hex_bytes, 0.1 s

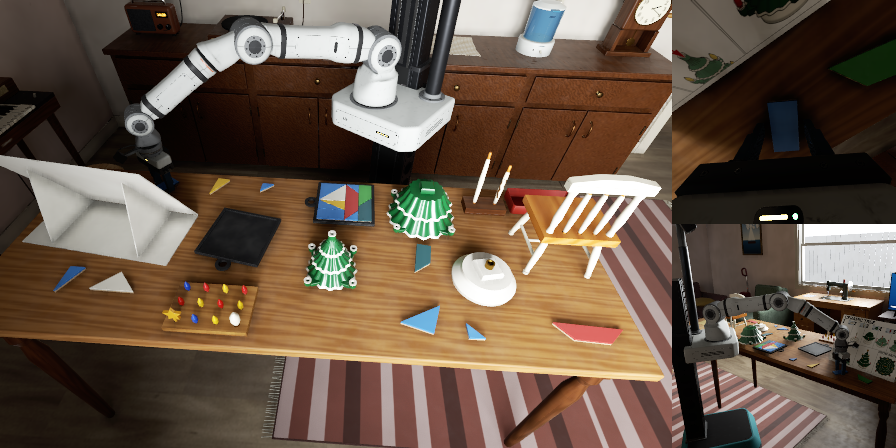R -527 758 922, 0 100 0, -81 0 59, 55. Base. Camera 774, 1 71 71, 100 -2 0

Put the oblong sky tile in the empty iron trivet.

80180081C8008008007F3800800800
